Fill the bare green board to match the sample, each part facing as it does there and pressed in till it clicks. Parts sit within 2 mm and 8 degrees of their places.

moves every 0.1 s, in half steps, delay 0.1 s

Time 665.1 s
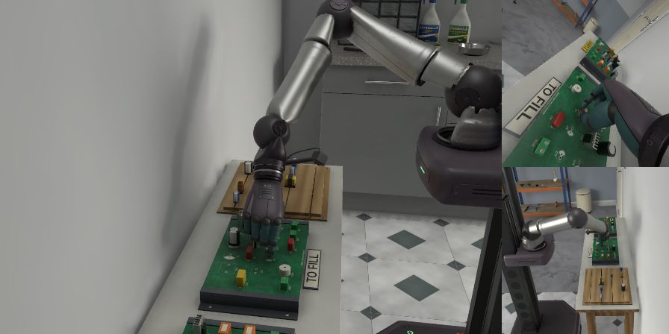C523 R509637468496600496490495401001t516536624i516558625m507545564r490543557l478541552e550537559

Rt501510497i502489497
Rt501511497i502488496m500500499
Rt502513496i502487495
R503508501t502514495i502486494
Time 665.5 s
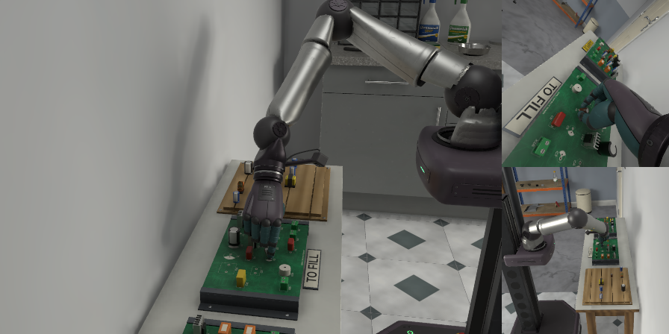C523 R509638468496600496490495401000t515536624i516557625m507545563r490543557l478541551e550537559

Ri502486495
Ri502487495
R503504501
R503496501
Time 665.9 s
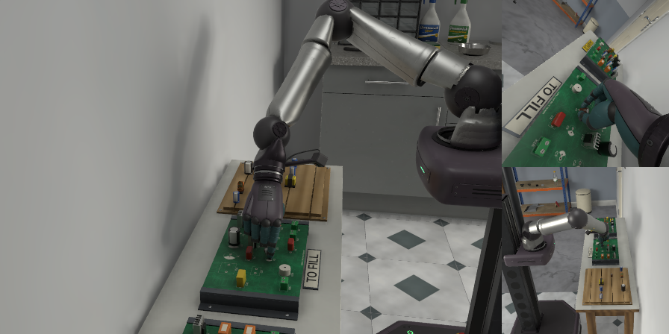C523 R509638468496600496490495401000t515536623i516557625m507545563r490543557l479541551e550537559

R503490501
R502488499
R500488500t501511497i502488496r500501499
R500490500t501506498i501493498
